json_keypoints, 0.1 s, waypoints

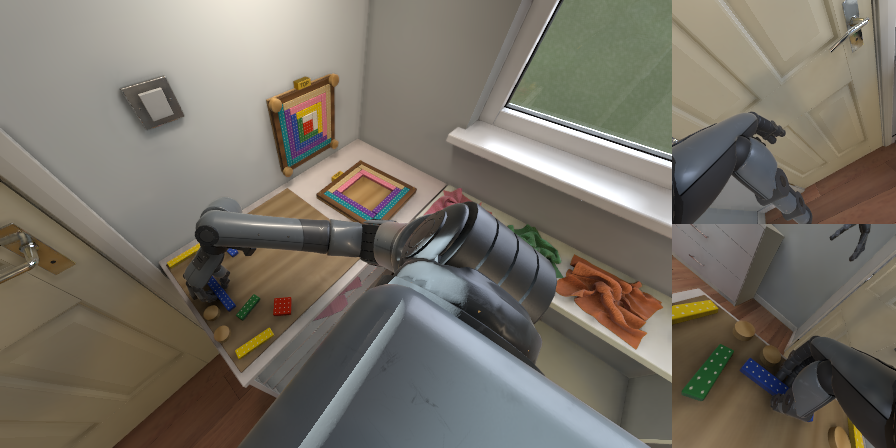R 514 -75 26, 1 -1 -100, 5 100 -1, 19, tips 16 28 124, 25 65 125, 6 64 125, -13 40 66. L 495 472 236, 0 0 -100, -100 0 0, 96, tips 17 13 122, 29 -106 123, 6 -107 125, -18 -107 121. Base. Head -50 51. Camera 99 -58 640, 40 -49 -78, -77 -64 0
{"right": {"points": [513.5, -73.7, 145.8, 513.3, -94.3, 25.9, 515.2, -54.9, 25.7], "thumb": [16.4, 28.4, 124.0], "index": [25.1, 64.6, 124.8], "middle": [5.6, 64.1, 125.1], "ring": [-13.1, 40.2, 66.4]}, "left": {"points": [495.2, 471.9, 356.0, 437.2, 471.9, 236.0, 553.2, 471.8, 236.0], "thumb": [16.8, 12.6, 122.0], "index": [29.1, -106.0, 123.5], "middle": [5.6, -106.9, 124.6], "ring": [-18.0, -107.0, 121.0]}, "base": [0.0, 0.0, 0.000], "head": [-0.878, 0.888]}

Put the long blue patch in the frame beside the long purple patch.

{"right": {"points": [514.3, -74.1, 145.6, 513.8, -86.7, 25.7, 515.1, -62.9, 25.6], "thumb": [17.4, 40.5, 120.8], "index": [25.1, 60.5, 123.8], "middle": [5.6, 60.6, 123.0], "ring": [-13.1, 40.2, 64.0]}, "left": {"points": [495.4, 471.7, 355.6, 437.3, 471.7, 235.6, 553.3, 471.7, 235.6]}, "head": [-0.876, 0.888]}
